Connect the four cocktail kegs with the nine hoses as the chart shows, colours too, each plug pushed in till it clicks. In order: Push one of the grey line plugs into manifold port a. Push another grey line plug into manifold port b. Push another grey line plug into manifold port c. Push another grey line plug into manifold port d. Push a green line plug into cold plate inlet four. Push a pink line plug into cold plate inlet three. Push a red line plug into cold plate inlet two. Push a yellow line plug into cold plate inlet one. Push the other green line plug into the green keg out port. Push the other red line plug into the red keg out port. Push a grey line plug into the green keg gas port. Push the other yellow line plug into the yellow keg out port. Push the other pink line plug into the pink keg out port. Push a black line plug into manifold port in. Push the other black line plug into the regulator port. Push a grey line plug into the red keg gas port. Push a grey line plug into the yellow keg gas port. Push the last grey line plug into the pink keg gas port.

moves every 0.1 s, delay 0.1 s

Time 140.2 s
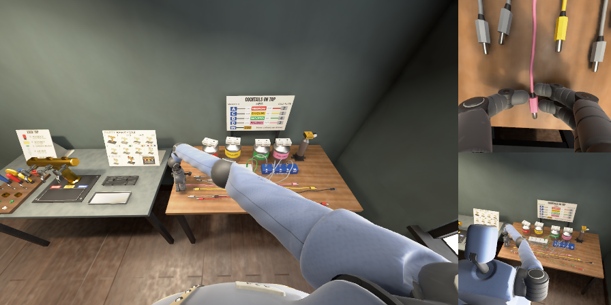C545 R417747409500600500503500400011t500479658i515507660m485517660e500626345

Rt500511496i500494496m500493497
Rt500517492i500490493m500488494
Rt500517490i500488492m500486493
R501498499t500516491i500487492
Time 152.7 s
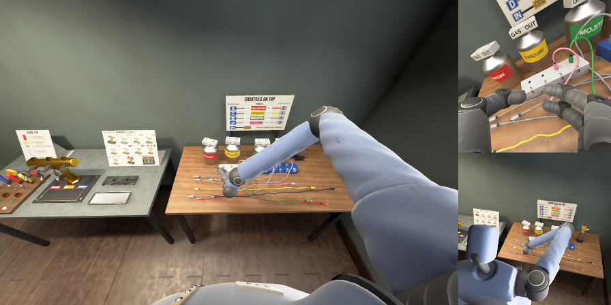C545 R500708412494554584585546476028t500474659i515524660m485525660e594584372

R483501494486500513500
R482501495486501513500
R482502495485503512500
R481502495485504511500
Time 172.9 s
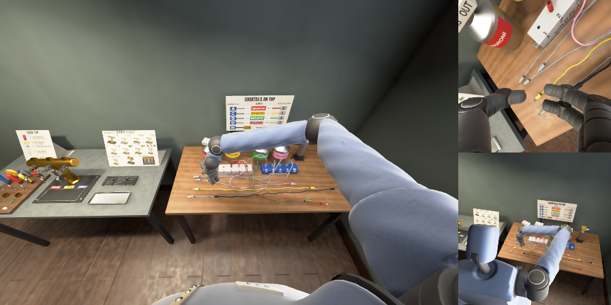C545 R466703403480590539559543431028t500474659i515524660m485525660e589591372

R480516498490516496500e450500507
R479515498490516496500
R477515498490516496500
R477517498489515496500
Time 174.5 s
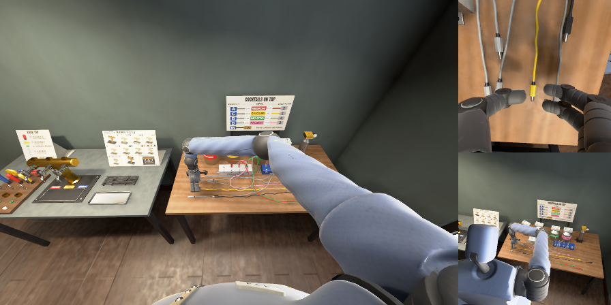C545 R446734401500600500503500400028t500474659i515524660m485525660e543609368

hold
R500509500
R501520501
R501525500
R500523499
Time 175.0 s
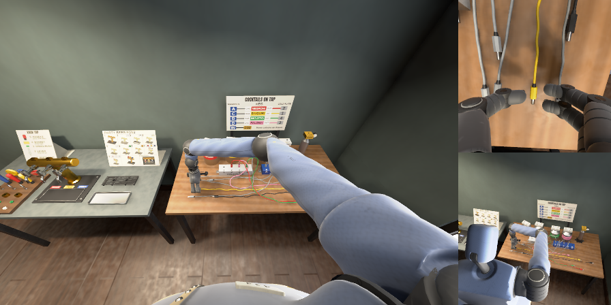C545 R447738401500600500503500400028t500474659i515524660m485525660e542611367

R500518499501500499500
R500512499
R499506499
hold
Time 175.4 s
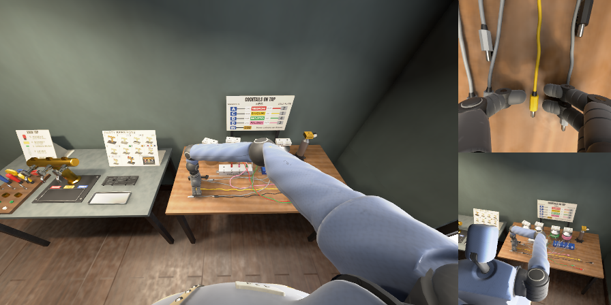C545 R447747401501600500503500400028t500474659i515524660m485525660e539616364

hold
hold
Rm500500501
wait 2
Rt500504500i500495500m500495500
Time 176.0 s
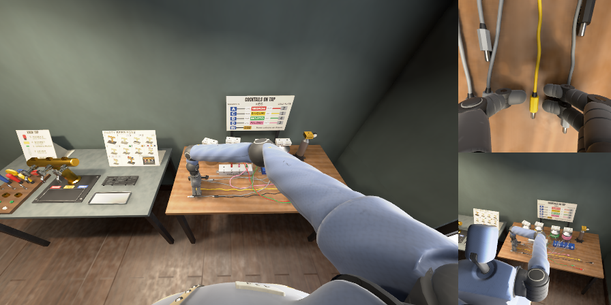C545 R447747402500600500503500400027t500475659i515524660m485524660e539616364

hold
Rt500504500
Rt500503500i500495500m500496500
Rt500503500m500496500
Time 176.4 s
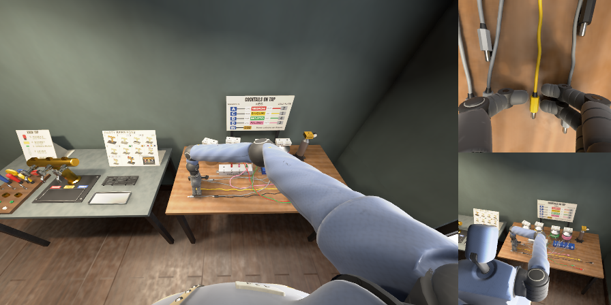C545 R447747402500600500503500400020t500478658i515520660m485520659e539616364

Ri500496500
Rt500503500i500496500m500496500
Rt500504501i500496501m500496501
Rt500499501i500496501m500501501
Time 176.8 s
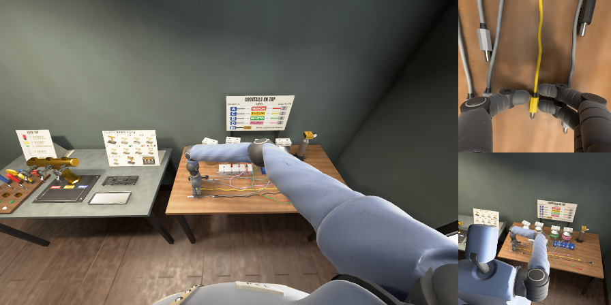C545 R447747402500600500503500400013t500481658i515516660m485517659e539616364

Rt500498500i500495500
Ri500495500
Ri500495500
Ri500495500
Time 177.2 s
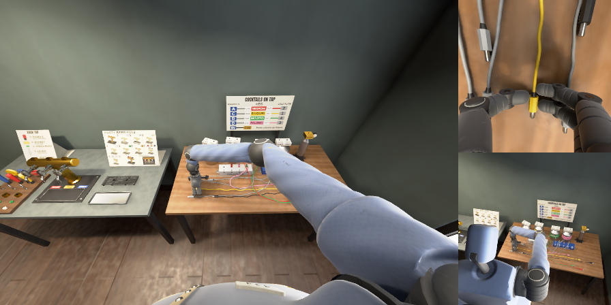C545 R447747402500600500503500400011t500480658i515511660m485516660e539616364

Ri500495500
Ri500495500
Ri500495500
Rt500505498i500498498m500498499
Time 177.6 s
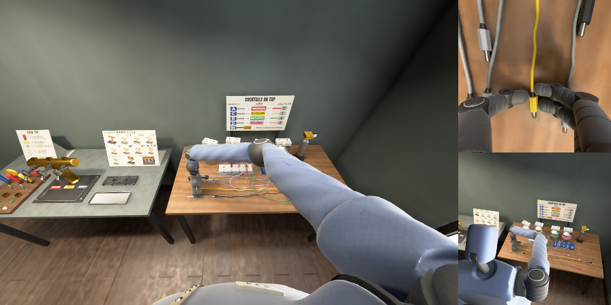C545 R447747402501600500503500400011t500479659i515507660m485517660e539616364

Rt500511495i500493496m500492497
Rt500517492i500489493m500488494
Rt500517491i500487492m500486493
R500496499t500516491
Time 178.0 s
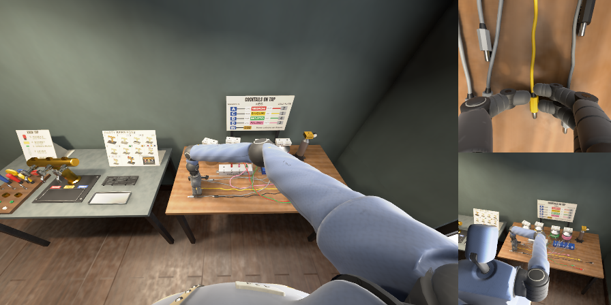C545 R447747402501600500503500400007t500482658i515507660m485516659e539616364

R500491498
R499484499t500514492i500487493m500488494
R499479499t500511495i500490495m500490496
R499481499t500512494i500489494
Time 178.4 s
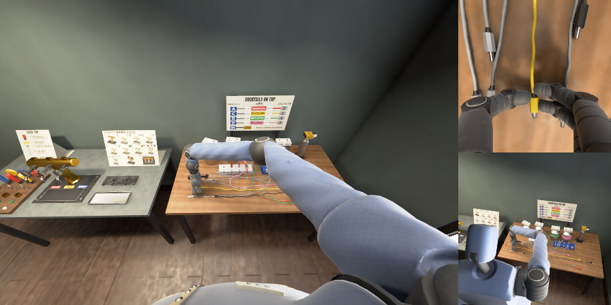C545 R447743401500600500503500400006t500483658i515507660m485516659e540614365

R499490499t500514493i500488493m500488495
R499497499t500515491i500486491m500486493
Rt500515492i500486492
Rt500511494i500489494m500489495
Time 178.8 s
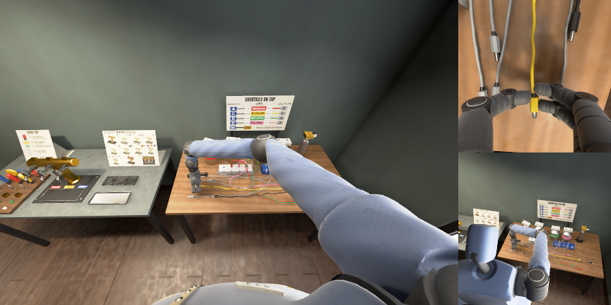C545 R447739401500600500503500400006t500483658i515507660m485516660e541612366

hold
hold
Rt500512494
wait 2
R499484499502497499500
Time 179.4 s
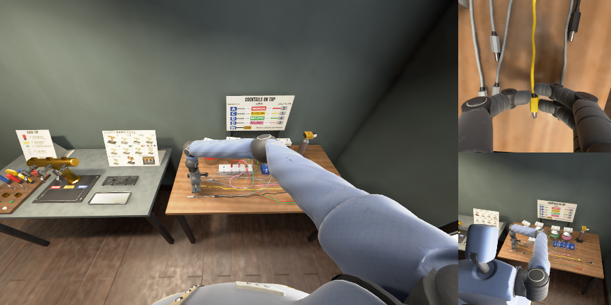C545 R447739401501600500503500400006t500483658i515507661m485516660e541612366

R500469499505493499500
R506461500509489499500i500488493
R513463502511487500500
R518469505511486502500t500514492i500487492m500487493
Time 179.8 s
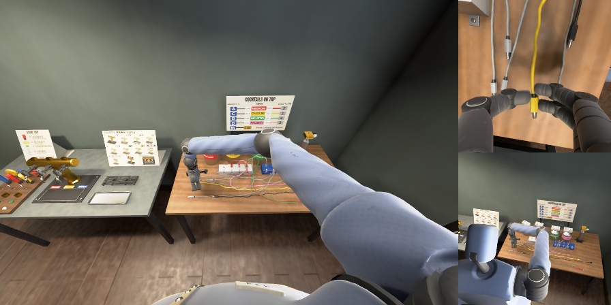C545 R448729402501600508513508401006t500483658i515507661m485516660e547605369

R522476508510486504500t500516491i500485491m500486492
R522482509510486505500t500514492i500487492m500487493e547484505
R521485509511486505500t500516491i500486491m500486493
R519486510511486505500i500485491
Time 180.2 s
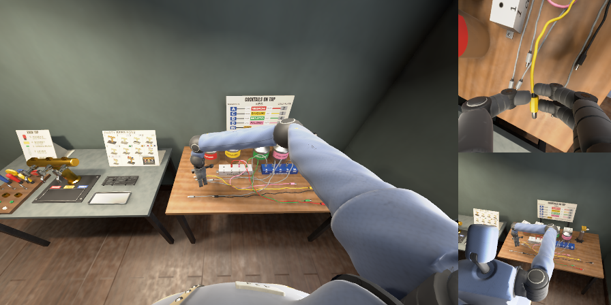C545 R456718405494597522530523407006t500483658i515507661m485516660e565596373

R518488510510486505500
R517489510511486505500m500485492
R517489510512486504500
R515490510512487503500
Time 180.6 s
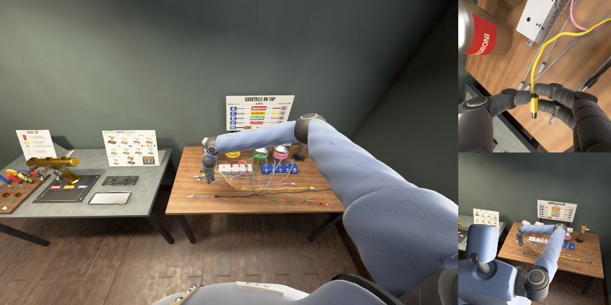C545 R465713411479591536548542423005t500483658i515507661m485516660e584591373

R514492510513487501500
R513493509514488500500
R513493509515489499500
R513493510516490498500e516490497
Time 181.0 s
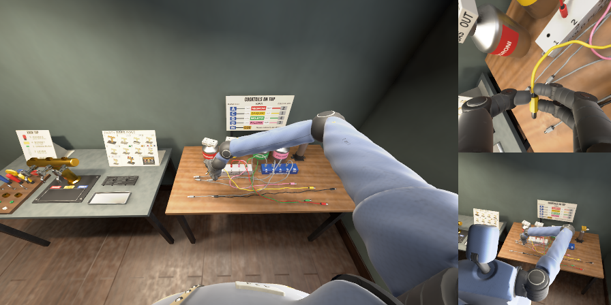C545 R470709415471584547559554440005t500483658i515507661m485516660e597588370

R511494509516491496500e511490499
R510495509516493494500e505493500
R509495509517494493500
R509496510517496492500
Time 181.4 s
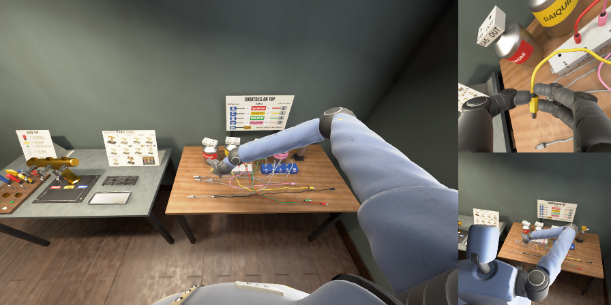C545 R476706421467571562570562465005t500483658i515507661m485515660e602583370

R509497510516498491500t500515492i500486492m500487493e493502502
R508497510516499490500t500516491i500485491m500485493e491509501
R507497509515500489500e483504504
R506498509515502489500m500485492
